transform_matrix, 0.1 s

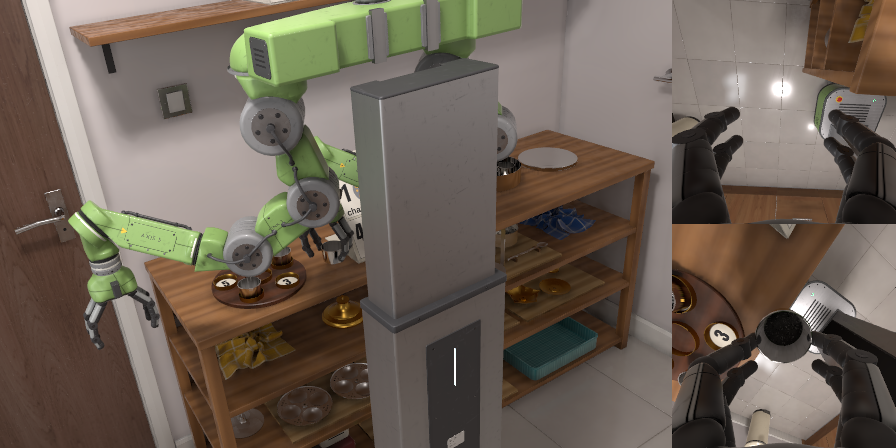R 281 12 120, -1 0 -100, -83 -56 0, 51, tips 18 -33 147, 18 34 148, -18 42 146, -18 -41 147. L 277 526 121, 0 0 -100, 1 -100 0, 99, tips 18 58 147, 18 -58 147, -18 -58 146, -18 58 146. Base. Camera -946 657 883, 78 -43 -45, -52 -85 -9
right matrix: 0.556 -0.831 -0.006 0.281 -0.831 -0.556 0.000 0.012 -0.003 0.005 -1.000 0.120; gripper: 0.051; thumb: 0.018 -0.033 0.147; index: 0.018 0.034 0.148; middle: -0.018 0.042 0.146; ring: -0.018 -0.041 0.147
left matrix: 1.000 0.014 -0.003 0.277 0.014 -1.000 0.003 0.526 -0.003 -0.003 -1.000 0.121; gripper: 0.099; thumb: 0.018 0.058 0.147; index: 0.018 -0.058 0.147; middle: -0.018 -0.058 0.146; ring: -0.018 0.058 0.146
base: 0.000 0.000 0.000

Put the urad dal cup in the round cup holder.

right matrix: 0.626 -0.779 -0.006 0.308 -0.779 -0.626 -0.002 0.047 -0.003 0.006 -1.000 0.121; gripper: 0.036; thumb: 0.018 -0.020 0.144; index: 0.018 0.018 0.145
left matrix: 1.000 0.014 -0.004 0.277 0.014 -1.000 0.004 0.526 -0.004 -0.004 -1.000 0.121; gripper: 0.100; middle: -0.018 -0.058 0.147; ring: -0.018 0.058 0.147
